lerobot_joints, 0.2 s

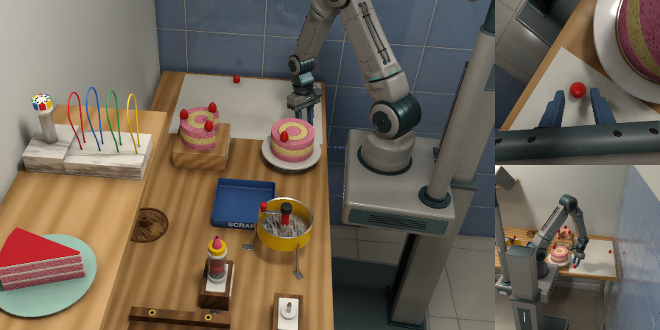R joints 41 35 -2 126 5 33 -1, 313 -232 885, -17 18 -97, 72 69 1, 36. Torso joints 582. Base. Camera 295 1381 2095, 10 -74 -66, -99 -16 3
{"j1.pos": 41.1, "j2.pos": 35.3, "j3.pos": -2.5, "j4.pos": 126.1, "j5.pos": 4.6, "j6.pos": 33.0, "j7.pos": -1.1, "grip.pos": 33, "t1.pos": 582.0, "forward.pos": 0.0, "left.pos": 0.0, "turn_left.pos": 0.0}

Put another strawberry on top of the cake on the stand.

{"j1.pos": 41.1, "j2.pos": 36.1, "j3.pos": -2.4, "j4.pos": 126.2, "j5.pos": 4.7, "j6.pos": 32.1, "j7.pos": -1.2, "grip.pos": 33, "t1.pos": 582.0, "forward.pos": 0.0, "left.pos": 0.0, "turn_left.pos": 0.0}
